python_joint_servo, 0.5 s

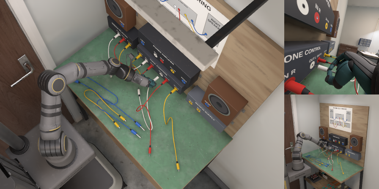R joints -49 44 -45 99 126 -45 -20, 586 -50 118, 61 -29 -74, -8 -95 31, 0, tips 14 28 91, 16 42 92, 6 38 53. Torso joints 539. Base. Camera 86 -510 1593, 26 28 -92, 73 -68 0
arm.servo_j([-0.862, 0.767, -0.787, 1.735, 2.194, -0.778, -0.347])
arm.gripper.move(0.000)
arm.move_thumb(0.014, 0.028, 0.091)
arm.move_index(0.016, 0.042, 0.092)
arm.move_middle(0.006, 0.038, 0.053)
torso.move(0.539)
base.move(0.000, 0.000, 0.000)

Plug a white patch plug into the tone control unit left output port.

arm.servo_j([-0.815, 0.797, -0.760, 1.663, 2.216, -0.788, -0.381])
arm.move_thumb(0.016, 0.038, 0.086)
arm.move_index(0.018, 0.032, 0.084)
